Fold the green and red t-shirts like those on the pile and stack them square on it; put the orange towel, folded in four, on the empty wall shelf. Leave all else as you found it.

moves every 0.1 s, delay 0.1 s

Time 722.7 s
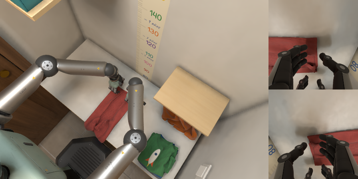C569 R506779337498600509435506424034t500473645i523525646m500525647r477525647e506688260 L479779359509600499564495576034t500527645i523475647m500475646r477475646e407672340

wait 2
Re497502504 Le503503498
R499498499e498502504 L499498499e502504498
Re499504503 Le501506498
Re499508502 Le500507499
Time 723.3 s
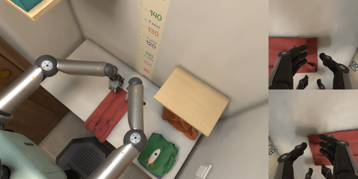C569 R506779338498600509435506424034t500473645i523525646m500525647r477525647e506688260 L479779359509600500564494576034t500527645i523475647m500475646r477475646e407672340

Re499509502 Le500509498
Re499509502 Le500510498
Re499509503 Le500509498
Re499510503 Le500510499
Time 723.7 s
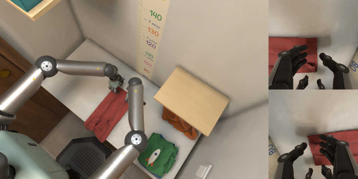C569 R506779338498600509435506424034t500473645i523525646m500525647r477525647e508691260 L479779359509600500564494576034t500527645i523475647m500475646r477475646e406675340

Re498509503 L498499500e501510498
Re498508503 Le501508497
Re498509503 Le501510497
R500500498e498509503 Le501511498
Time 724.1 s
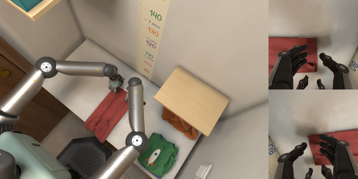C569 R506778338498600509435506424034t500473645i523525646m500525647r477525647e508695260 L479778359509600500564494576034t500527645i523475647m500475646r477475646e404678341

Re497507503 L499499499e503508498
Le504505497
Re497502503 Le504504497
hold
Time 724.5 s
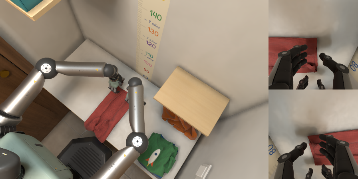C569 R507778337498600509435506424034t500473645i523525646m500525647r477525647e509698259 L479778359509600499564495576034t500527645i523475647m500475646r477475646e404680341

hold
hold
hold
R498503501498499501500 L498502501499499502500
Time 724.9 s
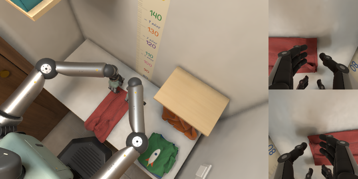C569 R507778338498600509435506424034t500473645i523525646m500525647r477525647e509698259 L479779359509600499564495576034t500527645i523475647m500475646r477475646e404680340

R497506504496497502500i500499500m500499500 L496505503498498504500t500499500
R496509506494496502500e469497527 L495509505496497505500
R496513506493495502500e457499533 L494512506495496506500
R497516503493495503500e447508535 L494513504495496507500
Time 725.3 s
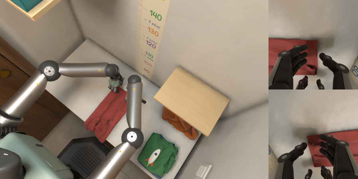C569 R506781339495600503438499422034t500473645i523525646m500525647r477525647e502697266 L478781361504600496562500578033t500526645i523475647m500475646r477475646e407683338

R498512502495496502500 L497511501496497505500
R499509502499498500500 L499513498498498503500
R498509500e493508503 L499513498e509510494
R500511495e506504497 L499511498e503505497
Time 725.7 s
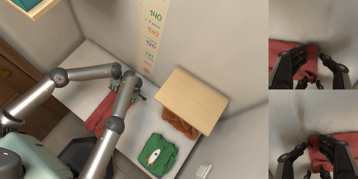C569 R505787342492600496443492418033t500473645i523524646m500524647r477525647e481701278 L477787362497599490558510581033t500526645i523475647m500475646r477475646e415690333

R500508495e503503498 L499508498e502505498
L498506498t500501500
R499505496
Rr500499500
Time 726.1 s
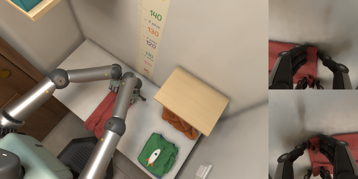C569 R505789342493600496443493418033t500474645i523524646m500524647r477525647e484701277 L477789362497600491558509581032t500525644i523475647m500475646r477475646e415690332

Rm500501500 Lt500502501
Ri500501500 L498505498i500501499
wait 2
Lt500503502
Le503500498
Rt500501500i500498500m500498500r500498499 Lt500501501i500501500m500502500r500502500
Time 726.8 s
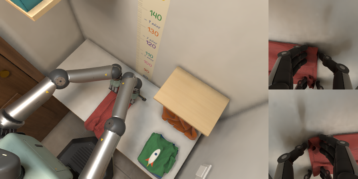C569 R505789342493600497443493418033t500474645i523525646m500525646r477525647e484701277 L477789362497600491558509581032t500525644i523476646m500475646r477475646e416690332

R498505495t500502500i500499500m500499500 Lt500499500
Rt500507498i500497499m500497499r500496499 L498505497498500501500t500494498i500503499m500504499r500504499
Rt500511497i500495499m500495499r500494499 Lt500490497i500506499m500506499r500506499e503502498
Rt500512497i500495499m500494499r500494499 L497505496
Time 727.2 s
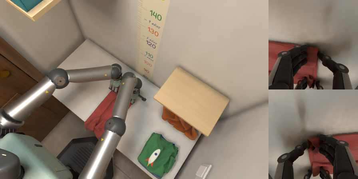C569 R505789342493600497443493418031t500475644i523524646m500524646r477523646e484701276 L477789362497600491558509581029t500524644i523477646m500477646r477477646e416688332

R499504495499500501500t500507499m500496500r500496500 Lt500492498i500505499m500505499r500504499e502500498
R499503496t500507499i500496500m500495500r500495500 L498503498499500501500t500494499i500504499m500504499r500504499
R499503497499500500500t500506499i500496500m500495500r500495500e497501502 L498503499t500495500i500504500m500504500r500504500
R499503496i500496499m500495500e500501501 L498503499r500503500
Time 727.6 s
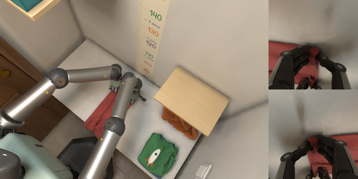C569 R505790341492600495443492418016t500485642i523519645m500520645r477518645e483702277 L476790361496599489558511581014t500514641i523483645m500482645r477482645e416687331

R498503496499500500500t500504499i500496499m500495500r500495499e500500501 L498503498499500500500t500496499i500503500m500504500r500504500
Rt500502500i500497500e501499499 L498503498499500501500t500497500i500503500m500504500
R499503497t500502500i500497500m500496500 L498503499t500497499i500503500m500504500r500503500
R499503496500501500500 L498503499t500498500
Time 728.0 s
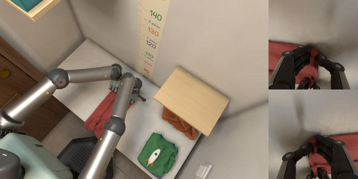C569 R504790341492599494443490418008t500490641i523514645m500516645r477514645e484700277 L476790361495599488558513581008t500511641i523486645m500485645r477485645e416687331

R498503496499501501500t500504499i500498500m500496500r500497500e499501500 L498503499500500500500t500496499i500503499m500504500r500503499
R498503496t500505499i500498500m500496500r500496500e502498499 L497503498t500496499i500503499m500504500r500504499
R498502496i500498500m500496500 L497503498t500496499m500504500
R497502496t500505499i500497500m500496500r500497500 L497502497t500496499i500503500m500504500r500503500
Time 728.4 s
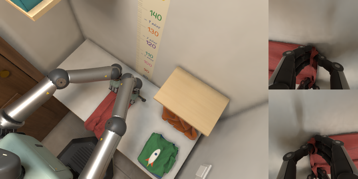C569 R504790340490599493443489419004t500491642i523512645m500513644r477511645e485699276 L476790360495599487558513580004t500509641i523488645m500487645r477488644e416687331

R497502495m500496500r500497500 L496502497
R497502495t500505498i500497500m500496500r500497500 L496502496t500496499m500504500r500502500
R497502495m500496500 L496502496t500495499i500502500r500502500e500507500
Rt500506498m500496500r500498500 Lt500495498i500502500m500504499r500502500
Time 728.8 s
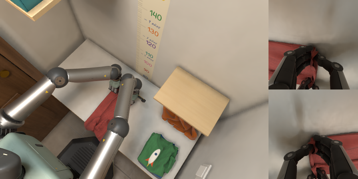C569 R503790339490599493443489419002t500492642i523509645m500511645r477508645e488697275 L475790360495599487558513580002t500508642i523491645m500489645r477490644e415686332

Ri500498500r500498500 Lt500494498i500502500m500505499r500502500
R498502497m500495499 Li500502500r500502500
Rt500507497r500497499
Lt500494498r500502500
Ri500499499m500494499 Li500502499
Lt500493497m500506498r500502499
hold
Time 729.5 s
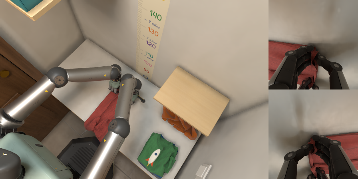C569 R503790339490599493443489419001t500492643i523506644m500511645r477507645e489696274 L475790359495599487558513581001t500508642i523493645m500489646r477493644e415686333

Lr500502499
Lm500506499
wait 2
R499501497502500498500 L498500499502500498500
R500496497505501497500 L498496499505500495500e486496512
R501492499509502495500 L500492500509501492500i500502500e477492518
R502488502512502493500 L502489502512501490500e473490519
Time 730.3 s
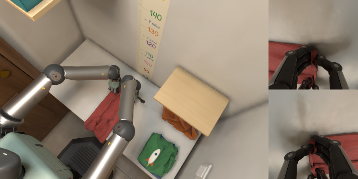C569 R503789339494600498442495419001t500492642i523506644m500511646r477506645e494694271 L475789360500600492558506581001t500508642i523493644m500488646r477493644e411685335

R504487505512502493500t500507497 L504487504512501490500m500507498r500502500e476494516
R505489506511502493500 L505489506511501491500
R505494507509501494500i500499500 L505494506509501493500t500493497
R504496506507501495500t500507497 L505496505506501495500i500501499m500508497r500502499
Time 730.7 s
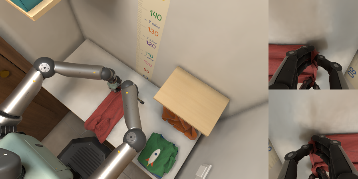C569 R505785341505599515440515421001t500493642i523506644m500512646r477506645e506690261 L477784362513599510559484579001t500507642i523494645m500488647r477494645e401681342

R502498503504501497500 L503498503503500497500
Rr500498500
Rm500493498 Li500501500
hold
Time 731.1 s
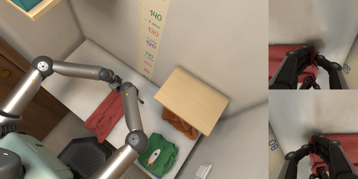C569 R507784343508598519440521422001t500493643i523505644m500512646r477506645e508689259 L478784364517598514559479578001t500507642i523495644m500488647r477494644e399680343

Rt500508497r500497499
Ri500499500m500492497
hold
hold
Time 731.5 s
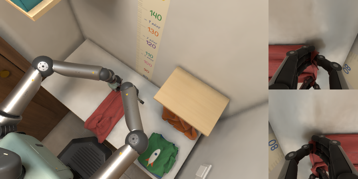C569 R506784343508598519440520422001t500493643i523505644m500512647r477505645e508689259 L478784364517598514559479578001t500507642i523496644m500488647r477494644e399680343

R499500499i500499500m500491497
Rt500508496r500497499
hold
hold
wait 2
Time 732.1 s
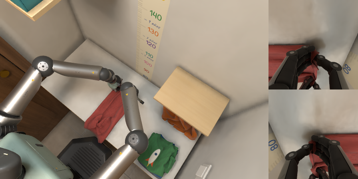C569 R506784343508598519440520422001t500493643i523504644m500512647r477505645e508690259 L478784364517598513559479578001t500507642i523496644m500488647r477494644e399680343

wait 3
R503499502503501499500 L502498503502501498500
R505497505506501497500 L504497506504501495500
R504494504507501496500 L504495505505501494500
R502490502506501496500 L501492501506501494500
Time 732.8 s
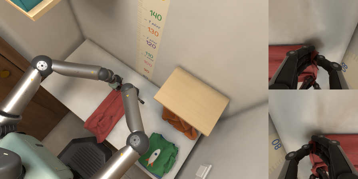C569 R508784345511596524440526424001t500493643i523504644m500512647r477505645e509690258 L480783366521596517559473576001t500507642i523496644m500488647r477494644e398680344

R500486499506501497500 L499486498505500495500
R498481496505501497500 L498481496504500496500
R497479494504500497500 L498479495504500497500
R497479494504500497500 L497479494504500497500
